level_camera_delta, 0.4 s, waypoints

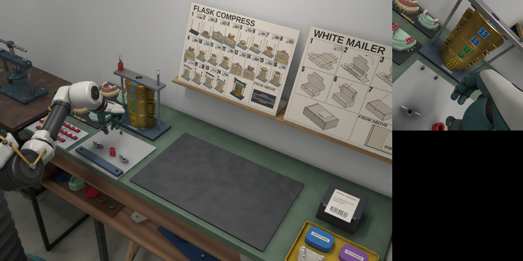R -264 821 1107, 0 100 0, 55 0 84, 28, tips 15 25 124, 24 68 125, 6 68 125, -10 40 66, -21 39 60. Base. Camera 934, 3 59 80, 100 -5 0

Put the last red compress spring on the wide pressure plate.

R503528473500500500501t500500500i500500500m500500500r500500499l500500500 B500500500
